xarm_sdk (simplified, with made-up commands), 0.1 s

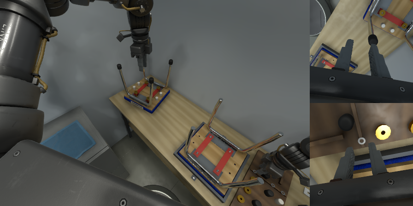R 431 -426 75, 0 -1 -100, -88 47 0, 26. L 601 250 410, 0 -1 -100, 100 -2 0, 29. Base. Camera 124 25 753, 61 21 -76, 32 -95 0
right.set_servo_cartesian([431.2, -425.5, 74.9, -179.9, -0.4, -117.9])
right.set_gripper_position(204)
left.set_servo_cartesian([601.1, 249.8, 409.9, 179.9, 0.4, 89.1])
left.set_gripper_position(226)
base.move(0.0, 0.0, 0.0)

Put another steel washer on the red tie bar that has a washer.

right.set_servo_cartesian([431.3, -425.6, 69.7, -179.9, -0.4, -117.8])
left.set_servo_cartesian([601.0, 249.6, 409.9, 179.9, 0.4, 89.1])
